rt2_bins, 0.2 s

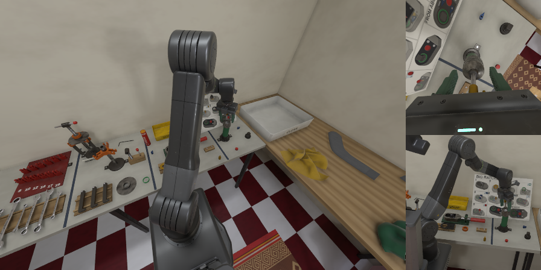R 471 -406 182, 2 -15 -99, -78 -62 8, 66. Camera -78 -31 719, 64 -25 -72, -36 -93 0

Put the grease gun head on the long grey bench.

0 128 127 121 128 128 128 101
